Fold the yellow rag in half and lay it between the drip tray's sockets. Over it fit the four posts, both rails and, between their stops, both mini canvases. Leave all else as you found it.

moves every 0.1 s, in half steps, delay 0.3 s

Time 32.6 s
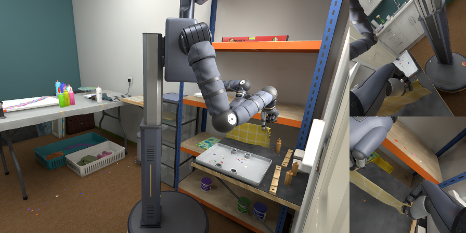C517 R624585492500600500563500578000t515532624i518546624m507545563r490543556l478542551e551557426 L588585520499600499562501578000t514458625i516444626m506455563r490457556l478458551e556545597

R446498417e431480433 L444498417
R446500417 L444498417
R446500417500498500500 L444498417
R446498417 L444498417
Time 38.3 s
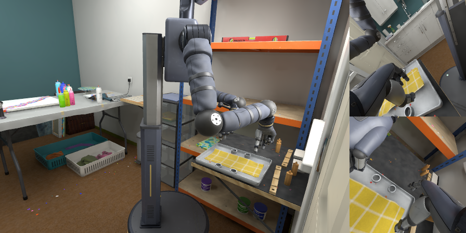C517 R605600458488598484560520578096t515488623i524606624m506606625r490540566l479539559e532552404 L569600486487598482559522578021t515478624i515428625m507457574r490460566l479461560e556552580

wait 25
R504496486500500496500t500508501i500497501m500496500 L512498514498490502500
R508492467499500490500t500517501i500488501m500488500e482490484 L525498529494478503500
R515492441498498480500t500516501m500488500e470480468 L533498540492470503500
R520494422497498473500t500513500i500488500m500488500e459472457 L537498543490466503500
R521494408497498471500t500514500i500490499m500488500 L537498545488464503500
R523496406498498469500t500515500i500488500m500488500 L539498545488464503500
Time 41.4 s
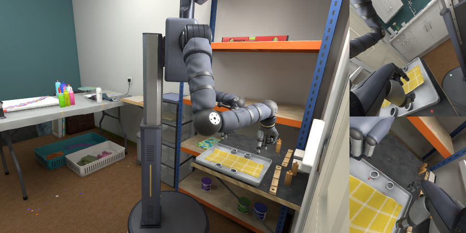C517 R607599453493598484560517578084t515499624i524598626m506599625r490540566l479539559e530551402 L573600490488597478550525583021t515478624i515428625m507457574r490460566l479461560e554552584

R523498408498498469500t500508500i500488500m500488500 L539498545490464503500
R522498414497498471500t500505500i500488500m500488500 L539498545490464503500
R520506434498498480500t500502500i500495500m500495500 L537498545490464503500
R515514459499500488500i500495500m500495500 L537498543489464505500
